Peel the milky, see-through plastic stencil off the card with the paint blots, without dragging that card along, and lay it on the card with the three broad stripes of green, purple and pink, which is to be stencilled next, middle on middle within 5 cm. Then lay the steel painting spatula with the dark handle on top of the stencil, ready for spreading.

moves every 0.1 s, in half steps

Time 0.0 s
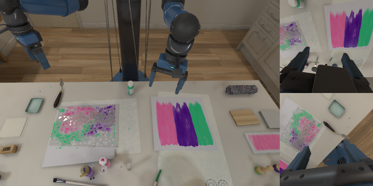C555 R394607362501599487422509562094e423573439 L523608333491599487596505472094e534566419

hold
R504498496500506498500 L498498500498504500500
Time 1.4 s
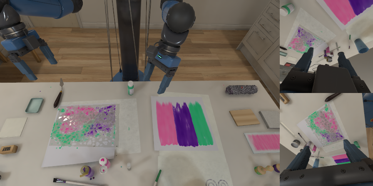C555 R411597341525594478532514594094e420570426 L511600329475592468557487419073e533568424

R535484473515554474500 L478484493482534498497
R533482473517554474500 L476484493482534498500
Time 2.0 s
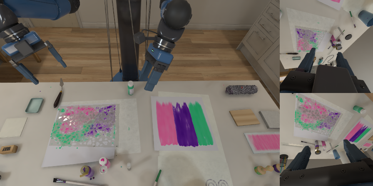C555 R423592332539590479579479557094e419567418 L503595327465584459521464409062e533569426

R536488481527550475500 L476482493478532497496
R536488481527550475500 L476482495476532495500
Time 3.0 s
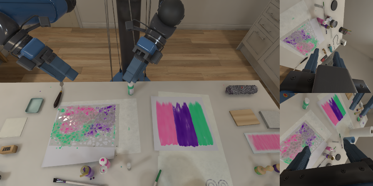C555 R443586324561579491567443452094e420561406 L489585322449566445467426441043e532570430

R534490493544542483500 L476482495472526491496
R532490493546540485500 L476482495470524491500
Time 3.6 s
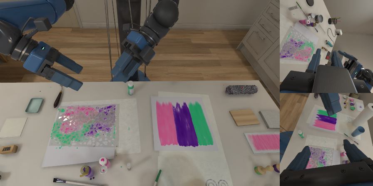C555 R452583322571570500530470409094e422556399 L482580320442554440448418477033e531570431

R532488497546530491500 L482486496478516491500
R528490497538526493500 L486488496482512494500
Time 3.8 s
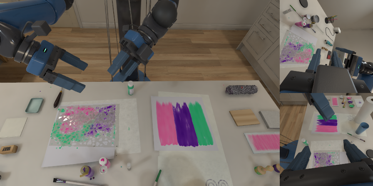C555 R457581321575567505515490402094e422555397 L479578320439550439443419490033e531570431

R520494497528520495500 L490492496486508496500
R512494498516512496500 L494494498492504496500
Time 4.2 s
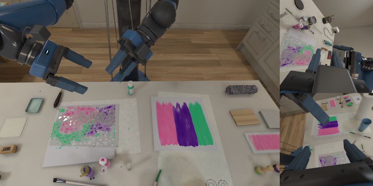C555 R459581321577564506508500400094e423554396 L478577319439548438441419495033e531570431

hold
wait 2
R500504500 L500504500
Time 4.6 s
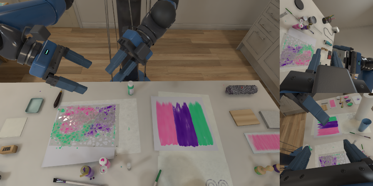C555 R459581321577564506508500400094e423554396 L478577319439548438441419495033e531570431

R500512500e500512500 L500512500e500512500
R500520500e500522500 L500520502e500524500
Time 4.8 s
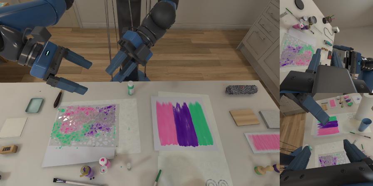C555 R459582321577564506508500400094e423555396 L478579319439548438441419495033e531571431

R500526500e500530500 L500526500e500530500
R500532500e500534500 L500532500e500534500
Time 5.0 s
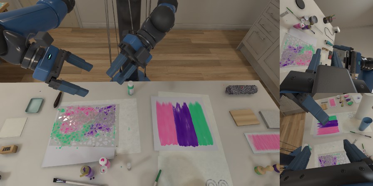C555 R459585321577564506508500400094e423558396 L478582319439548438441419495033e531574431

R500540500e500538500 L500540500e500538500
R500546500e500540500 L500546500e502540502
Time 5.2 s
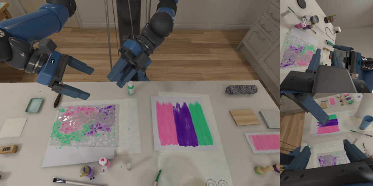C555 R459590321577564506508500400094e423562396 L478586319439548438441419495033e531579431

R500548502e500540500 L500548500e502540502
R500542502e500540500 L500542502e500540502
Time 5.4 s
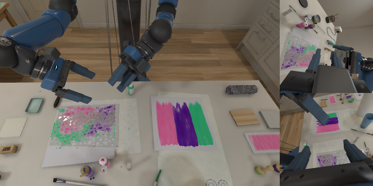C555 R459594321577564506508500400094e423567396 L478590319439548438441419495033e531583432

R500538500e500540500 L500538502e500540500
R500540500e500540500 L500540500e500540500
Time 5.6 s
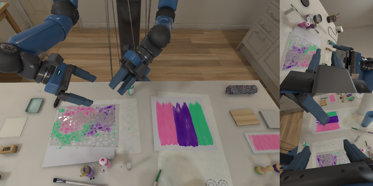C555 R459600321577564506508500400094e423571396 L478596319439548438441419495033e531588432

R500538500e500540500 L500538500e500540498
R500538500e500540500 L500538500e500540500
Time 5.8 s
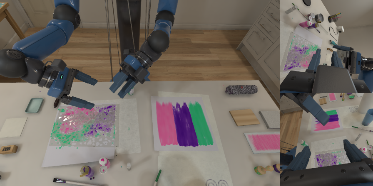C555 R459604321577564506508500400094e423576396 L478601319439548438441419495033e531592432

R500540500e500540500 L500540500e500540500
R500538500e500540500 L500538500e500540500
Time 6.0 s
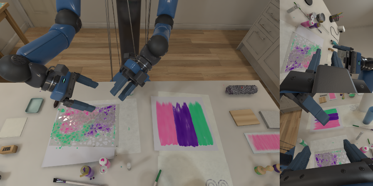C555 R459609321577564506508500400094e423580396 L478605319439548438441419495033e531597432

R500540500e500540500 L500540500e500540500
R500538500e500540500 L502538500e500540500
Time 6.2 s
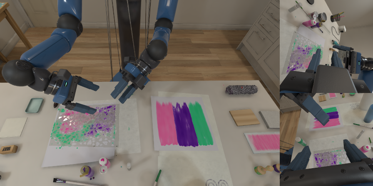C555 R459612321577564506508500400094e423585396 L478609319439548438441419495033e531601432

R500540502e500540500 L502540502e500540500
R500540502e500540500 L500540502e500540500
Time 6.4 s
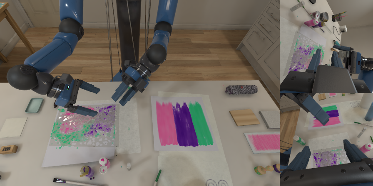C555 R459618321577564506508500400094e423589396 L479614319439548438441419495033e531606432

R500538500e500540500 L500538500e500540500
R500536500e500540498 L500536500e500540498
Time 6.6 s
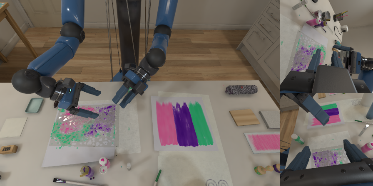C555 R459622321577564506508500400094e423594396 L479619319439548438441419495033e531610432

R500538500e500540500 L500540500e500540500
R500540500e500540500 L500540500e500540500
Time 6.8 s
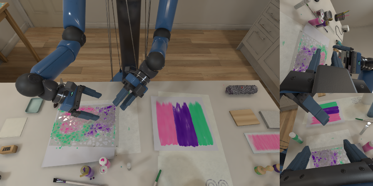C555 R459627321577564506508500400094e423598396 L479623319439548438441419495033e531615432

R500540500e500540500 L500540500e500540500
R500538502e500540500 L500538500e500540500
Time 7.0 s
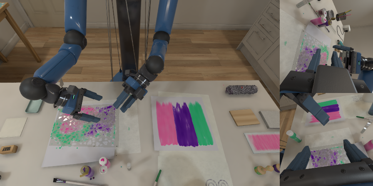C555 R459630321577564506508500400094e423603396 L479627319439548438441419495033e531619432

R500540502e500540500 L500538502e500540500
R500538500e500540500 L500536502e500540500
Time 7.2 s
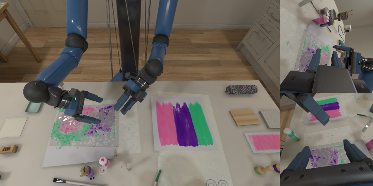C555 R459636321577564506508500400094e423607396 L479632319439548438441419495033e531623432

R500540500e500540498 L500542500e500540500
R500540500e500540500 L500540500e500540500
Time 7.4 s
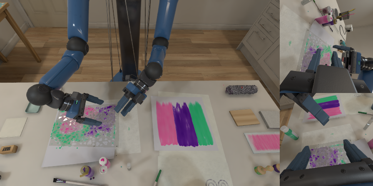C555 R459640321577564506508500400094e423612396 L478637319439548438441419495033e531628432

R500538500e500540500 L500538500e500540500
R500538500e500540500 L500538500e500540500
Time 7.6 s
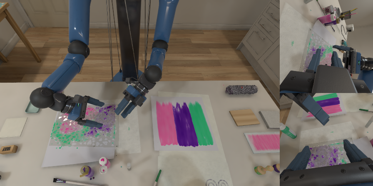C555 R459645321577564506508500400094e423616396 L478641319439548438441419495033e531632432

R500538500e500540500 L500538500e500540500
R500538500e500540500 L500538500e500540500
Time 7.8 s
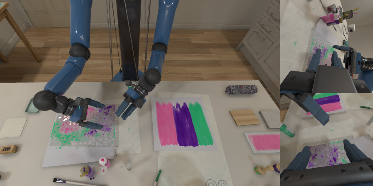C555 R459649321577564506508500400094e423621396 L478646319439548438441419495033e531637432

R500538500e500540500 L500540500e500540500
R500538502e500540500 L500540500e500540500
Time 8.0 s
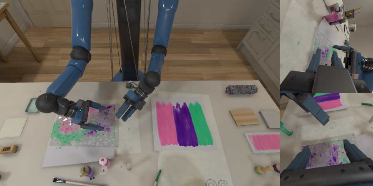C555 R459653321577564506508500400094e423625396 L478650319439548438441419495033e531641432

R500536502e500540500 L500534502e500540500
R500528500e500538498 L500528502e500540498
